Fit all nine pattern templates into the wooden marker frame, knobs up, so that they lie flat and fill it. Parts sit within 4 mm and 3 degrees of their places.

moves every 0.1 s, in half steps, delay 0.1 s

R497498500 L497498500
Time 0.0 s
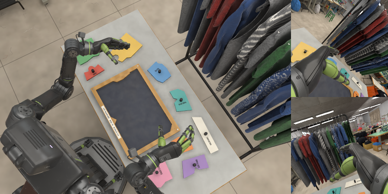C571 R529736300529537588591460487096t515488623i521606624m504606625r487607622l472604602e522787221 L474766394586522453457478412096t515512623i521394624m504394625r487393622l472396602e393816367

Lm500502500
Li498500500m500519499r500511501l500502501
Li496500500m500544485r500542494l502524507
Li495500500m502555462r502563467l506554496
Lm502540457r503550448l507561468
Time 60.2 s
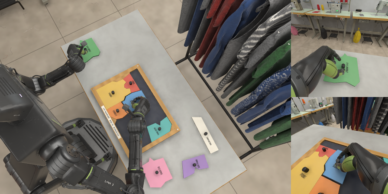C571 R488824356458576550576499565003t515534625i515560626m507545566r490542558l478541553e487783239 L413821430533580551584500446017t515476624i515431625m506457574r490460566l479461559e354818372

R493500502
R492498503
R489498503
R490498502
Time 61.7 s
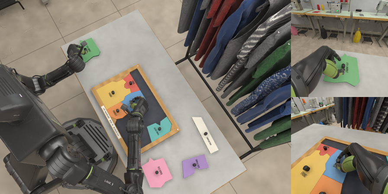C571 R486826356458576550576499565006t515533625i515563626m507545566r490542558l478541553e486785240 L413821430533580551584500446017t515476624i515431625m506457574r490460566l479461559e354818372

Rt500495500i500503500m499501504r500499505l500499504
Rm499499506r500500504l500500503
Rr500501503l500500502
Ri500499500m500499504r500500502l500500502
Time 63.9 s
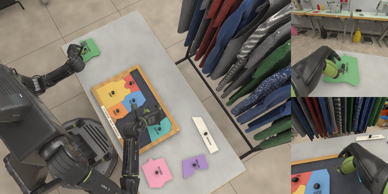C571 R511815344497575566600500505016t515525625i516569626m506543574r490541566l479540559e480788235 L413821430533580551584500446017t515476624i515431625m506457574r490460566l479461559e355819372

R543498477499538499500
R543498477500538500500
R546498477500538500500
R546498477499538499500e500516530
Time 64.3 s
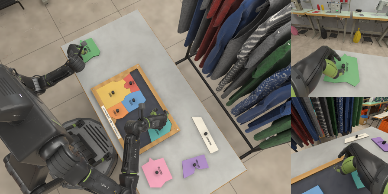C571 R522815338515575564597500477016t515525625i516569626m506543574r490541566l479540559e478793239 L413821430533580551584500446017t515476624i515431625m506457574r490460566l479461559e355819372

R543496477499538499500e503514532
R543498477500538500500e503516535
R546498477500538500500
R546496477499538499500
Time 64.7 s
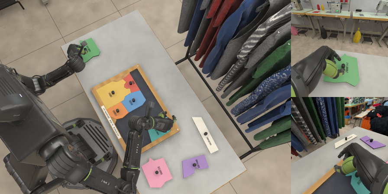C571 R533816333533575557587500450016t515525625i516569626m506543574r490541566l479540559e478796245 L413821430533580551584500446017t515476624i515431625m506457574r490460566l479461559e354818372

R545496479499538499500
R545498479500538500500
R545498479500538500500
R546496477499538499500e513498545
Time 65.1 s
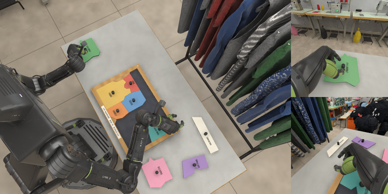C571 R545816327547576545569500428016t515525625i516569626m506543574r490541566l479540559e479799255 L413821430533580551584500446017t515476624i515431625m506457574r490460566l479461559e354819372

R547496479499538499500e516494545
R546496480500536500500e516492548
R546496477500538500500
R546496477501538499500
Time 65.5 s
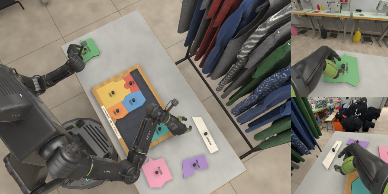C571 R556816322558576530546500411016t515525625i516569626m506543574r490541566l479540559e482798265 L414821430533580551584500446017t515476624i515431625m506457574r490460566l479461559e354819372

R546498480500538500500
R547498479499538499500
R547498479499538499500
R543500480500534500500
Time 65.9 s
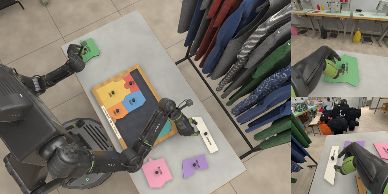C571 R567816317564576511518500402016t515525625i516569626m506543574r490541566l479540559e486794278 L413821430533580551584500446017t515476624i515431625m506457574r490460566l479461559e354818372

R532510483500526500500
R522522488500518500500
R511522494501510499500
R501514499
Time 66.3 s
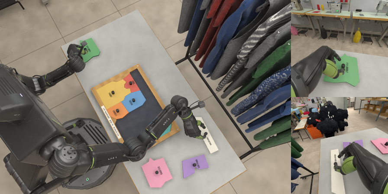C571 R575819313565576498497500400016t515525625i516569626m506543574r490541566l479540559e489788288 L414821430533580551584500446017t515476624i515431625m506457574r490460566l479461559e354818372

R499504499
hold
hold
R500510497
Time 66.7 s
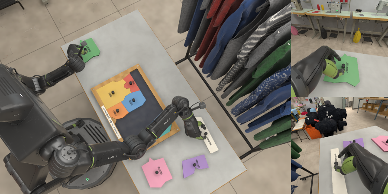C571 R576821312566575497496500400016t515525625i516569626m506543574r490541566l479540559e489788289 L413821430533580551584500446017t515476624i515431625m506457574r490460566l479461559e354818372

R503522497
R507526498
R508524500
R506518500
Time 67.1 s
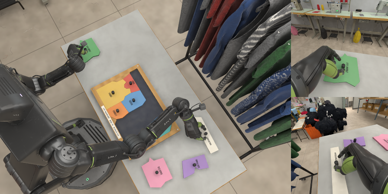C571 R577825312566575497496500400016t515525625i516569626m506543574r490541566l479540559e488788291 L413821430533580551584500446017t515476624i515431625m506457574r490460566l479461559e354818372

R504510498
R501502499
hold
hold
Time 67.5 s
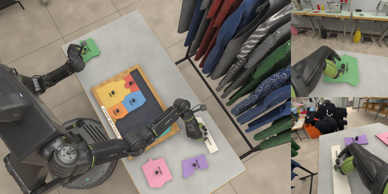C571 R579829312566575497496500400016t515525625i516569626m506543574r490541566l479540559e489787292 L413821430533580551584500446017t515476624i515431625m506457574r490460566l479461559e354818372

Rt500507500i500493500
hold
Rt500507500i500493500
Rt500506500i500493500
Rt500506500i500493500
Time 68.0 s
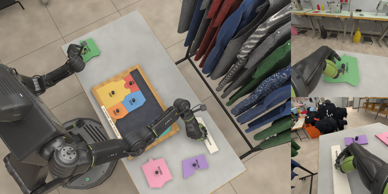C571 R579829312566576497496500400006t515532625i516562626m506543574r490541566l479540559e489787292 L413821430533580551584500446017t515476624i515431625m506457574r490460566l479461559e354818372

Rt500502499i500496499
Rt500506497i501493497m500500499r500500499l500500499
Rt501508497i502492497m500500497r500500497l500500497
Rt501510497i501492497
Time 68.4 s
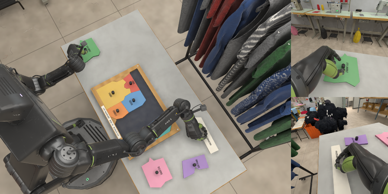C571 R579829312565576497496500400004t515532624i516559626m506544574r490541565l478540559e489787292 L413821430533580551584500446017t515476624i515431625m506457574r490460566l479461559e354818372

Rt501509498i501492498m500500497r500500497
Rm500500497r500500497l501501498
hold
Rm500500497r500500497l501501498
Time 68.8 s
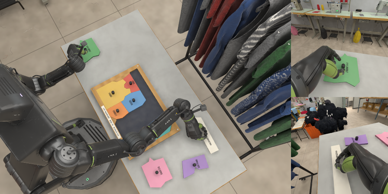C571 R579829312565576497496500400004t515533625i516559626m506544570r490541561l479540555e489787292 L413821430533580551584500446017t515476624i515431625m506457574r490460566l479461559e354818372

R497490500
R497478500m500500497r500501498l500500498
R497456500
R496434502500498500500
